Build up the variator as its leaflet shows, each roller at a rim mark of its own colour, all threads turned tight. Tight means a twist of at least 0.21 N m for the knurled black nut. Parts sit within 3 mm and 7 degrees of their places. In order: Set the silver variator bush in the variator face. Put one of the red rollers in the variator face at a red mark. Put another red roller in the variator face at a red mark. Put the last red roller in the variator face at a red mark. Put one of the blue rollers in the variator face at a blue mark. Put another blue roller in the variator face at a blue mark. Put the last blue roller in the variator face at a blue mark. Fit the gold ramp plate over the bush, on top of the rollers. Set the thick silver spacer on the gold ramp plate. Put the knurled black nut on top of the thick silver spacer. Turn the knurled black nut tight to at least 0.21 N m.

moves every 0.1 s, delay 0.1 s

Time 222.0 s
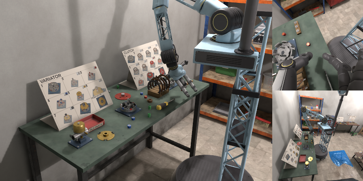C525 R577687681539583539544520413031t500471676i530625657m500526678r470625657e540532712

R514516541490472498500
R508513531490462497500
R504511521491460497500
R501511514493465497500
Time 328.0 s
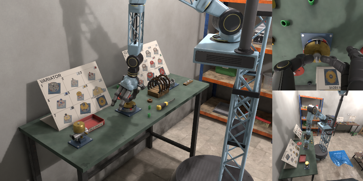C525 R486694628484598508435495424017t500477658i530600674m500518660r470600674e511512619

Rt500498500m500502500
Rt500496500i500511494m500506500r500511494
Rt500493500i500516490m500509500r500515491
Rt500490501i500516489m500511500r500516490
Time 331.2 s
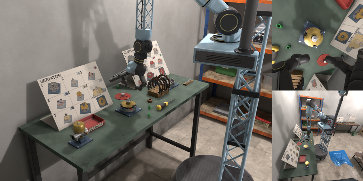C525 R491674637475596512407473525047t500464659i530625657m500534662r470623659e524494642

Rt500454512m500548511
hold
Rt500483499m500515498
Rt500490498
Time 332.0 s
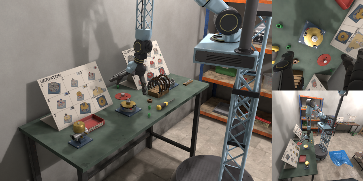C525 R491674637475596512407473525152t500409676i530625657m500590678r470623659e524494642

R492504514497514503500t500510499m500490500
R489506519496518504500t500510500m500490500
R486507523495523505500t500509500m500490500
R485508526494526506500t500507500m500489500
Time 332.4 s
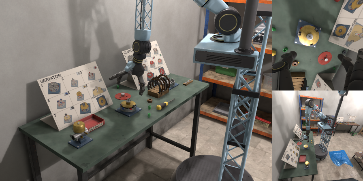C525 R488676642473596513414470542135t500419676i530625657m500578678r470622660e523497649

R483508529494527506500t500506500m500489500
R482509529493526506500t500506500m500489500
R480509529493526506500t500507500m500489500
R481510530493526506500t500508499m500488500
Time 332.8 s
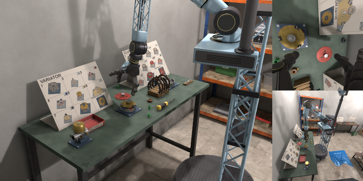C525 R481679653471595515438470572114t500427676i530625657m500565678r470622660e524502663

R480509529494525506500t500508499m500488500e505519537
R479509528494525506500t500508500m500488500e505520536
R478509528493525507500t500508500m500488500e505520533
R478510528493525507500t500509500m500488500e505520530
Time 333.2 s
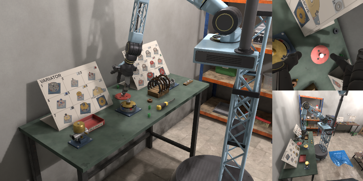C525 R473683665470594517470474592092t500436676i530625657m500551678r470622660e525510677

R479511527493525506500t500510500m500488500e505522529
R479511526493526506500t500510500m500488500e504522526
R479512525492526506500t500509500m500495500
R478513525492526506500t500510500m500495500
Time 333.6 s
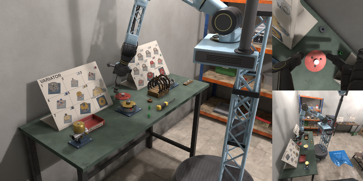C525 R464687676469593519507482598068t500446676i530625657m500537678r470622660e527518688

R476513523493526507500t500511500
R474513520493525507500t500512500
R469510513494522507500t500512500
R465508507495518507500t500502499i500499501m500496499r500502498
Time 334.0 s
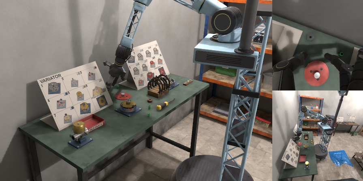C525 R455693686468592521543495590052t500457676i530625657m500532678r470622660e527528696

R466507499498512507500t500503499i500496504m500492498r500499501
R470506495499507506500t500503500i500500499m500501500r500503497
R478506494500503504500t500502500i500501499m500501500
R487508495t500505499i500499501m500497499r500501499
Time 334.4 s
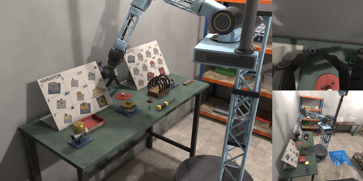C525 R442696687465591523559503580043t500462676i530623659m500528677r470621661e524536696

R494506497t500502500i500502499m500502500r500503497
Ri500499500m500499500
R501500500500500501500i500501499m500504501r500505496
Rt500501500i500503498
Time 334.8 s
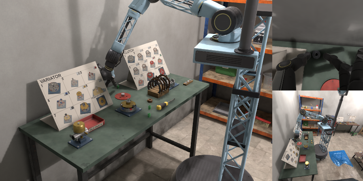C525 R437698685463590523561504579040t500466675i530623658m500529677r470620661e522540695

hold
Ri500503497
R499501500i500501499
R498503500
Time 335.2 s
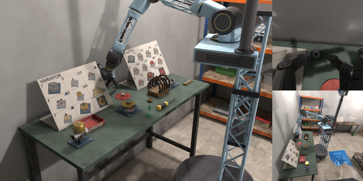C525 R438698685463590523561505579042t500466676i530625657m500531678r470625657e522540696

R498505500
R499505500
R500505500
R500505500
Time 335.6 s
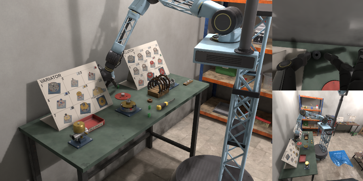C525 R437700685463590523561505579042t500466676i530625657m500531678r470625657e522542696

R500505500
R500505500
R500505501
R500506501
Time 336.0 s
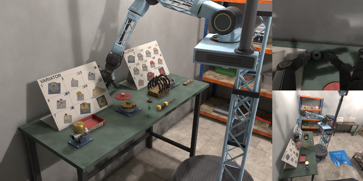C525 R437702685463590523561505579042t500466676i530625657m500531678r470625657e521544696

R500505500
R500504500e500507503
R500502500
R500502501
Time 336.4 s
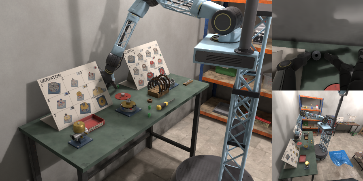C525 R437704685463590523561505579042t500466676i530625657m500531678r470625657e521546696

R500502499
R500500500
Rm500501501
R500500500
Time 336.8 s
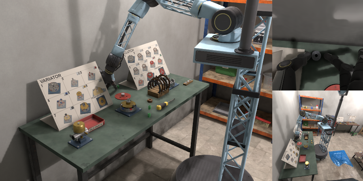C525 R437704686463590523561505579042t500466676i530625657m500531678r470625657e521546697

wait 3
Rm500499500
Rt500504500m500496500
Rm500495500
Rt500504500m500495500
Rt500504500m500495500
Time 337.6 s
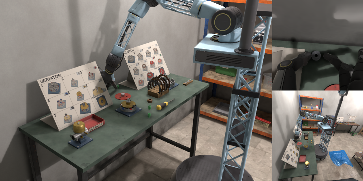C525 R437704686463590523561505579037t500468676i530625657m500529678r470625657e521546697

Rt500504500m500495500
Rt500504500m500495500
Rt500504500m500495500
Rt500501500m500499500
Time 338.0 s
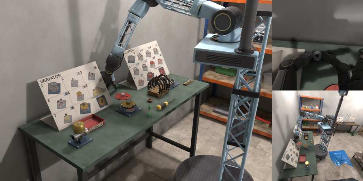C525 R437704686463590523561505579028t500472676i530625657m500524678r470625657e521546697

Rt500504499i500497503m500493498r500498502
Rt500507498i500493506m500488496r500493506
Rt500509497i500493506m500485494
Rt500506498i500492506m500490497r500492506
Rt500504499i500492506m500494498r500492506
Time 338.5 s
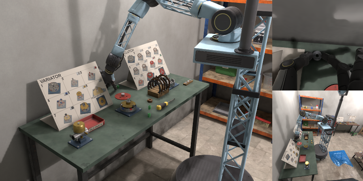C525 R437704686463590523561505579026t500473676i530619661m500522678r470620661e521546697

Rt500505499i500492506r500492506
Rt500506498i500492505m500492497r500492506
Rt500507498i500492505m500490497r500492505
Rt500508498i500492505m500488497r500492505
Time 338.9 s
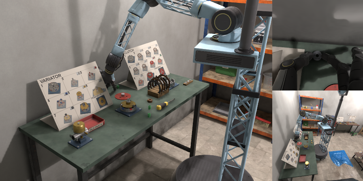C525 R437704686463590523561504579026t500473676i530611668m500522678r470615665e521546696

R500499499t500509497i500492505m500486495r500492505
R500497500t500510497i500493504r500492505
R501493500m500486495r500492505
R503488501499501501500r500492505
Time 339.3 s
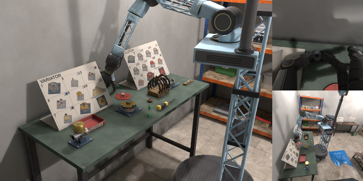C525 R437704685463590524560504580025t500473676i530601674m500522678r470610668e521545696

R507484500498503502500t500509497i500497501m500488496r500492505
R515480500495507504500t500506499m500493498r500492504
R524478499491510506500t500506498m500492497
R534478497488512507500t500507498i500498501m500490497
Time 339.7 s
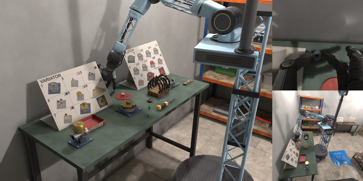C525 R440698685462590522564508576025t500473676i530597675m500522678r470600674e525540699

R540480492487511507500t500509497m500488496r500497501
R538479485488506505500m500487496e543494540
R533478477491498503500t500510497i500499500m500486495e533487525
R525477469495488500500e516476504
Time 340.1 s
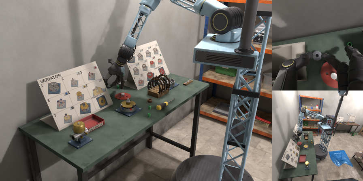C525 R454689682456589514572526564025t500473676i530595676m500522678r470595676e541536715

R519478462499480498500e502468487
R514479460503475497500e494466478
R515482461505473497500e491467474
R518484461505472498500t500505499m500494499e493471476
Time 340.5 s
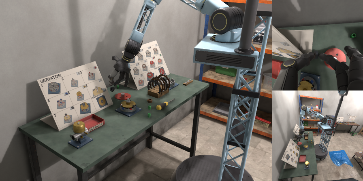C525 R463680668456590502556526578009t500480674i530595676m500512674r470595676e545526713

R521488462505471500500t500495503i500516492m500509505r500515492e496477482
R516493473503479500500t500497503i500530481m500507505r500530481
R507497489t500500503m500503504
Rt500503501
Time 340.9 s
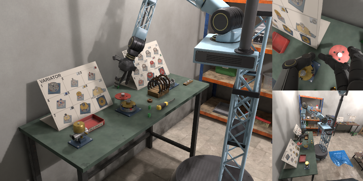C525 R470675653457590492524520595011t500480675i530609669m500514677r470608669e542516706

R500500501499500500500t500505500m500496500
Rt500506500m500495500
Rt500505500m500495500
Rt500505500m500496500
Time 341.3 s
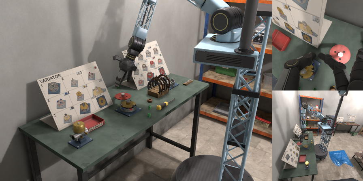C525 R471675653458590491523520595004t500484676i530624658m500511678r470624657e543516706

R499501503t500497500m500506500
R497504510500500502500t500492500m500511500
R494508519501500503500t500488500m500514500
R492512527501500503500t500487500m500513500
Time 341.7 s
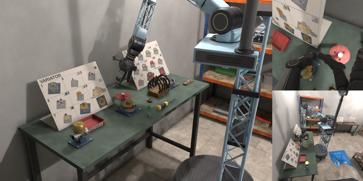C525 R470675654457590491523520595006t500484676i530624657m500513678r470624657e543517707

R489515534502500504500t500487500m500512500
R487518541502500504500t500489500m500510500
R487518544502501505500m500507500
R487517541502501504500
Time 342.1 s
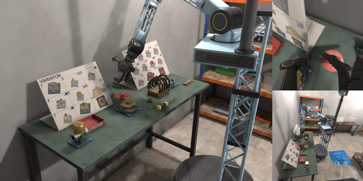C525 R466681667453588493521519596034t500470676i530624657m500528678r470624657e547525715

R490514531502501504500
R492510523501500504500
R496506514501500503500
R498502508
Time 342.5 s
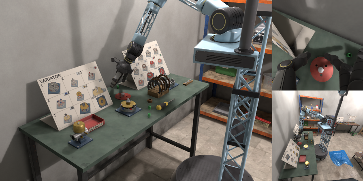C525 R461687680448585495521518596042t500466676i530624657m500531678r470625657e552534723

hold
hold
hold
Rt500506501i500502498m500497501r500498501
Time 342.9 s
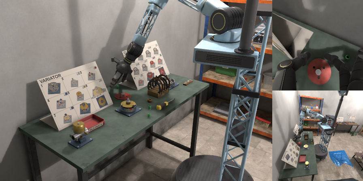C525 R460688682447585496521518596042t500466676i530624657m500531678r470625657e553535724

Rr500494505
Rt500506500i500502498
Rt500507499i500500499m500496500r500494505
Rt500507499i500499500m500496500r500494505
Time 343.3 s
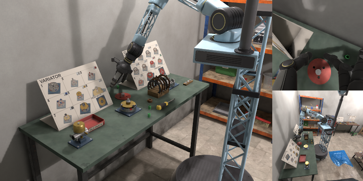C525 R460688683447585496521518596035t500471677i530626656m500529679r470620661e553535724

Rt500507499m500495499r500494505
Ri500498502m500495500r500494504
Rm500495500r500494504
Rm500496500r500494504
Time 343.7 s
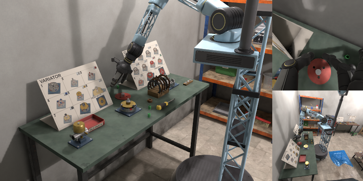C525 R460688683447585496521518596023t500478676i530625656m500524679r470613666e553535724

Rm500496499r500494504
Ri500501500r500494504
Rr500494504
Ri500502499r500493504
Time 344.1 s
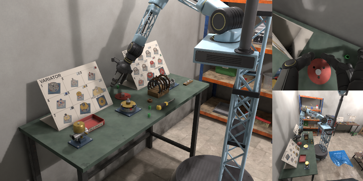C525 R460688683447585496521518596017t500479676i530623658m500520678r470606671e553535724

R501496500500499500500r500493504
R501490499502497501500i500502498r500493504
R502485498505492503500r500493503
R504484497509485505500i500502498r500493503
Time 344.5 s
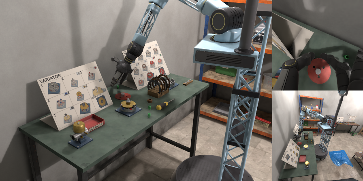C525 R461686682447585495519517597017t500479676i530624658m500519678r470599676e553534724

R505486497513479506500i500502498r500493503
R506490496517474508500r500493503
R504494497519471508500r500493503
R504497500521471508500r500493503
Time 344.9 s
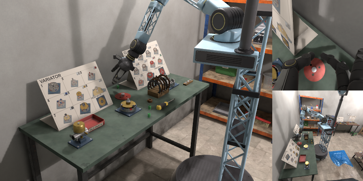C525 R462680681441581495492500600017t500479676i530624657m500519678r470590679e557530725

R502499503522472508500r500493503
R501502503523473508500r500493502
R500503505524473507500r500493502
R499503507524473506500r500493502
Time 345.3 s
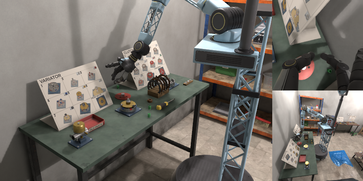C525 R463680681435576494456468584017t500479676i530624657m500519678r470582683e556529724

R499503509523472506500r500493502e494499495
R499503509523472506500r500493502e497500498
R499504510523473506500r500493502
R497504511524473507500r500493502
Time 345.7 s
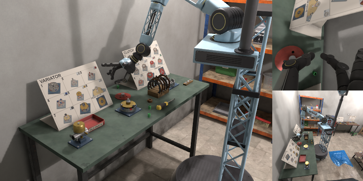C525 R463681685431572492433441546017t500479676i530624657m500519678r470574685e553529722

R496506512525474507500r500493501
R496507513526475507500r500493501
R496509513527478507500r500493501
R494510513529480507500r500493501
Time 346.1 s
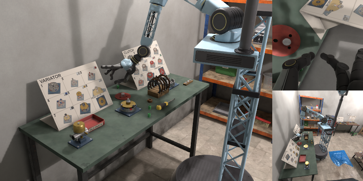C525 R462683689427568491432427496017t500479676i530624657m500519678r470565687e549529718

R493513512530484506500r500493501
R492515511530489505500r500493501e456511460
R491517511530493504500r500493501e457516460
R490517510531496502500r500493501e458519458
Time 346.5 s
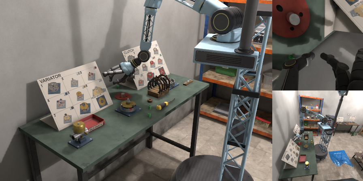C525 R459688694423564499445432452017t500479676i530624657m500519678r470557688e534531707

R489518509531498500500r500493500e457522452
R488519505531498498500r500493500
R485520503531497496500r500493500
R483517499529491496500r500493500
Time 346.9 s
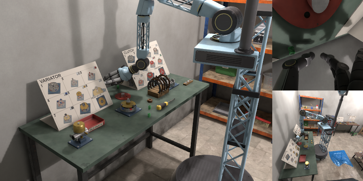C525 R454695699421559519450458424017t500479676i530624657m500519678r470549688e518540689

R482512494526483496500
R483505489519475498500r500496500
R483499485510470499500e490508478
R483497482504468499500r500498500e489506473
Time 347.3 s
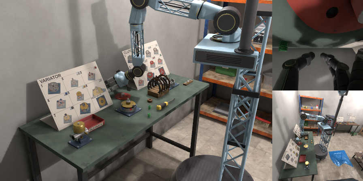C525 R447700696419555521469490405017t500479676i530624657m500519678r470543688e507548672

R482496477500468499500e492507481
R480498473498472499500e498505497
R480500475497478499500e500506503
R480502477498484499500
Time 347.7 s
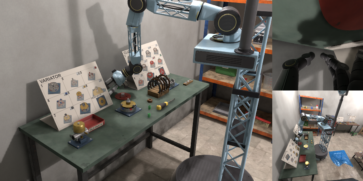C525 R440699687418555487512493401017t500479676i530624657m500519678r470541688e504550665

R483504480498491499500
R488503486
R495502494499499500500
hold
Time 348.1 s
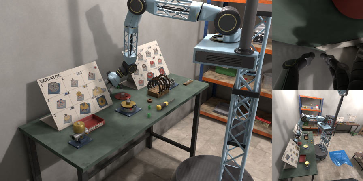C525 R433700678422556473526491404017t500479676i530624657m500519678r470541688e503553664

hold
hold
hold
R499500497
R498500495
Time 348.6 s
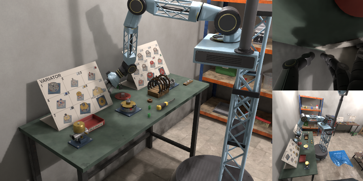C525 R432700678422556472527490404017t500479676i530624657m500519678r470541688e503553664

R498500494500499500500
R498500494
R498500494
R498500494
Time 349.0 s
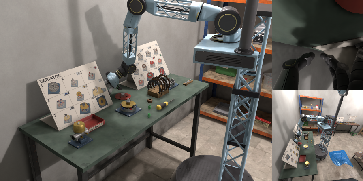C525 R432700676422556472528490404017t500479676i530624657m500519678r470541688e503553662

R498500495500499500500
R498500495
R498500495
R498500494
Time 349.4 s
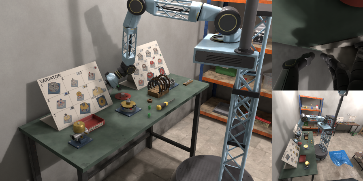C525 R431701674422556471529490405017t500479676i530624657m500519678r470541688e502553661

R498500495
R498500495500499500500
R498500495
R498501495
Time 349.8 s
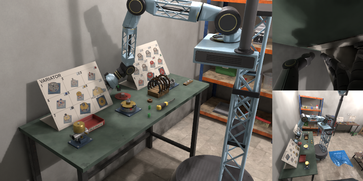C525 R430701671422556471529490405017t500479676i530624657m500519678r470541688e502553660

R499501496
R499502498
hold
R500502499
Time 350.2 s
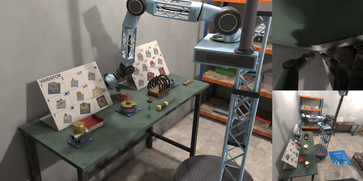C525 R429701670422556470529490405017t500479676i530624657m500519678r470541688e502553659

hold
R500502500
hold
R500502500
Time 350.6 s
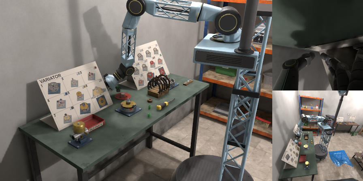C525 R429702670422556470529490405017t500479676i530624657m500519678r470541688e502554659

R500502500i500502498
R500502500501500500500
R500500500500500500500
Ri500502498
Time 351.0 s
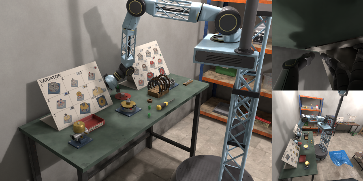C525 R429702670423556470529490405017t500479676i530625657m500519678r470541688e502555659

hold
hold
hold
R500499500501500500500
R500500501
